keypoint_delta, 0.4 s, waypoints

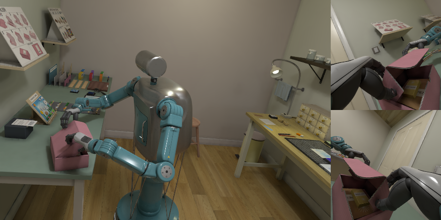R -430 646 1272, 8 73 -67, -35 -61 -71, 47, tips 16 16 124, 21 78 126, 4 77 125. L -338 645 1093, -51 73 46, 78 62 -11, 46, tips 16 -17 125, 21 -77 125, 4 -77 125. Base. Camera 1570, 5 34 94, 99 -16 0

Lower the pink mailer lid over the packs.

R508438490495517539485544538t500501500i500499500m500499500 L499500500498497501504502500t500501499i500501500m500499500 B500500500
